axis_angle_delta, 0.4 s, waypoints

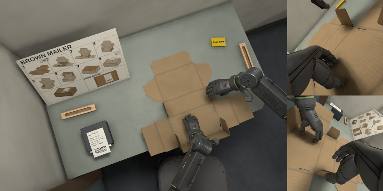R 503 -43 856, -10 1 -99, 3 100 1, 39, tips 13 13 104, 18 65 105, 3 65 105, -11 66 103, -23 67 92. L 381 63 765, 0 0 -100, -100 -7 0, 40, tips 13 -13 104, 18 -65 105, 3 -65 105, -10 -66 102, -23 -67 92. Base. Camera 295 308 2092, 18 -2 -98, -8 -100 1

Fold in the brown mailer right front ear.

right position: 3.1 0.5 -0.4; rotation: -0.11 0.17 0.98 11.9; gripper: 3.9; thumb: 0.0 0.0 0.0; index: 0.0 0.0 0.0; middle: 0.0 -0.1 -0.1; ring: 0.0 0.0 0.0; little: 0.0 0.0 0.0
left position: -0.2 0.2 -1.1; rotation: 0.10 0.99 -0.01 1.5; gripper: 4.5; thumb: 0.0 0.0 0.1; index: 0.0 -0.6 0.1; middle: 0.1 -0.6 0.2; ring: 0.0 -0.1 0.0; little: 0.0 0.0 0.0
base: 0.0 0.0 0.0
